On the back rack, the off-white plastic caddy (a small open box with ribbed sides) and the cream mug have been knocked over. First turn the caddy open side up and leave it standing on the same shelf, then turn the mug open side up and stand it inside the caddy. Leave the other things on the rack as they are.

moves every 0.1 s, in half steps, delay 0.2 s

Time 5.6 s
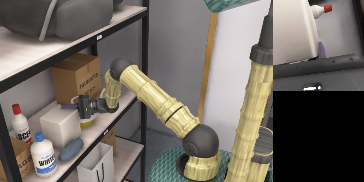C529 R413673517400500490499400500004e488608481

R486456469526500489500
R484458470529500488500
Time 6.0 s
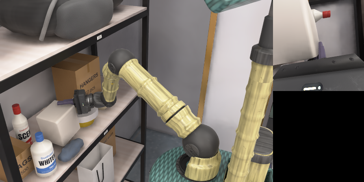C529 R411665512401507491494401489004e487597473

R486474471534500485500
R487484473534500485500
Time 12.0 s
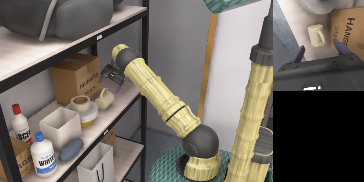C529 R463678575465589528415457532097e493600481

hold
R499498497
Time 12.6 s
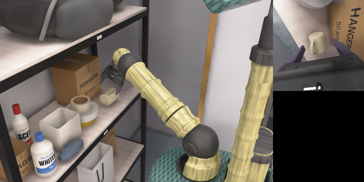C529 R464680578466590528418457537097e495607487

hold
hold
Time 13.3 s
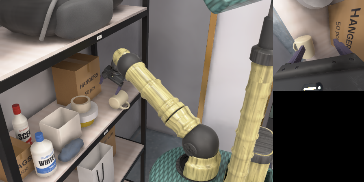C529 R463680578466590528418457537097e494607487

R560524517485510479500
R536540512489506485500
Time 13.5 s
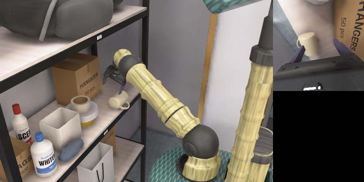C529 R469681579474594523416466542097e496610489

R513558511495504491495
R497570512
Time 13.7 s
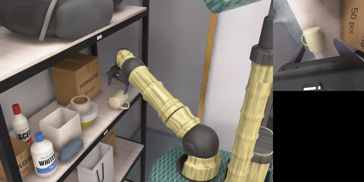C529 R475683581480596519415473546097e498615493

R491572512500500500497
R492558510
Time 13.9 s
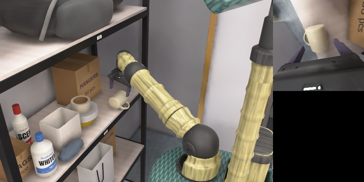C529 R478690582486598516415480549093e500621496

R495540507
R495522502
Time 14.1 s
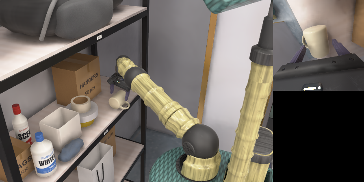C529 R477698584486598516415480549090e501627498

R497510501
hold
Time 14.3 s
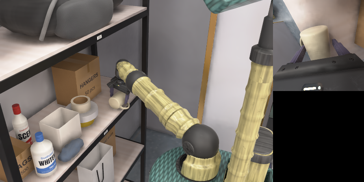C529 R477703585486598516415480549090e502632499

hold
R502500501500500500460
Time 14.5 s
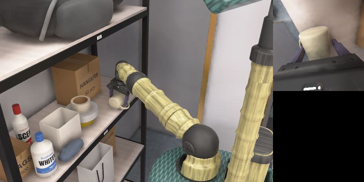C529 R476704585486598516415480549090e502633500

R501500498500500500460
R501500498500500500460
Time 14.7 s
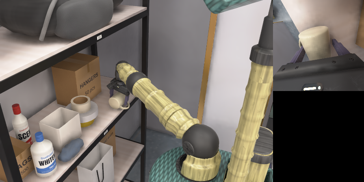C529 R476704585486598516415480549090e502633500

R501500498500500500490
R500500500500500500490
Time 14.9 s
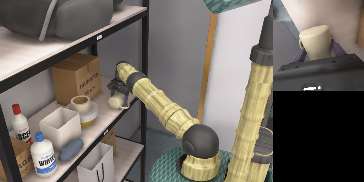C529 R476704585486598516415480549078e502633500

R500500500500500500490
hold
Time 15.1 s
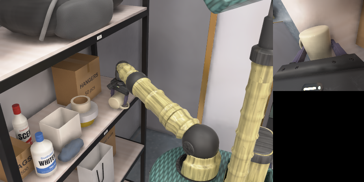C529 R476704585486598516415479549078e502632500

hold
hold
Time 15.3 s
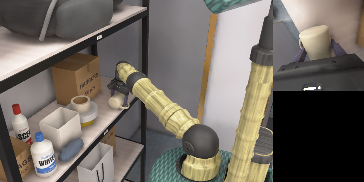C529 R476704585486598516415479549078e502633500

hold
R503474497504500500500e480470479
R507450494513500499500e461438463
R503442493522500498500e452426453
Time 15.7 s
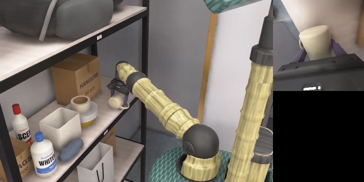C529 R476704585486598516415479549078e502633500

R503454493527500496500
R501462496533498494500
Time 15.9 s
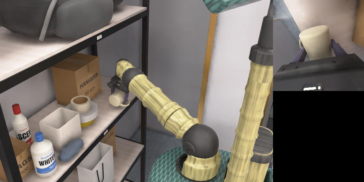C529 R477700585486597521415477548078e498626496

R500472496537498493500
R498474495539496494500
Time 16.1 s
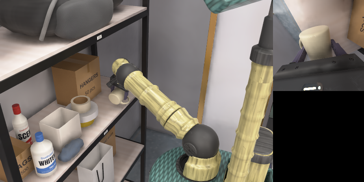C529 R477694584488594533414473544078e493619490

R498476495537494493500
R499482497535490492500
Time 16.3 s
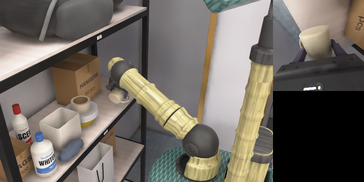C529 R477692583490588546413469539078e488613484

R498488499535490492500
R500492500526492495500
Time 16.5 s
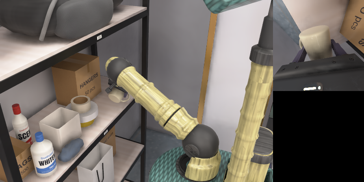C529 R476690583490581557411467532078e485609479

R503494499515494495500
R505502498508496497500
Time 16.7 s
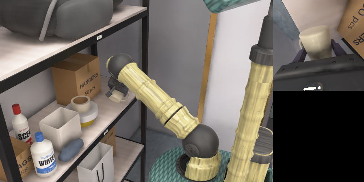C529 R476689583490574567409466524078e487604478

R504506495506496496500e566474541
R499494497508496497500
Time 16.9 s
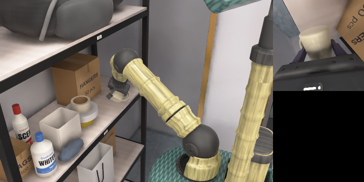C529 R476688583490571569408466521078e491600480

R498486499509494499500e562482533
R496492499511494500500e555490530
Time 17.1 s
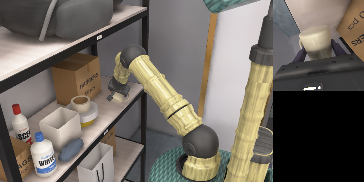C529 R476689583490569571407468519078e498597484

R497494501519490497500e551500533
R496496500528484494500
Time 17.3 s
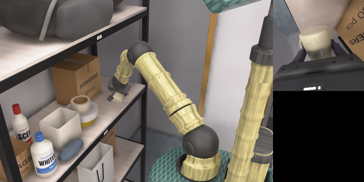C529 R476688582489567574407467516078e504595487

R494496500535480494500
R493496497534480496500
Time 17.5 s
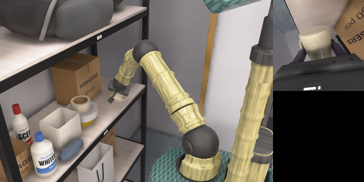C529 R475687583487561579405469509078e510595490

R494496498532480495500
R494500498533478494500
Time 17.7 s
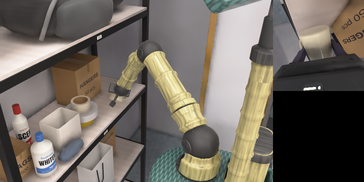C529 R475687583484553583405470501078e514596493

R494502500535478494500
R494504498535478494500
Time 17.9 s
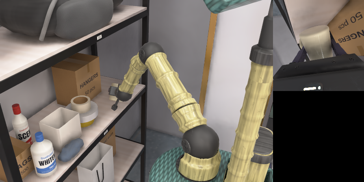C529 R474687583477541588404473487078e516599496

R494504500532480495500
R494508500532480495500
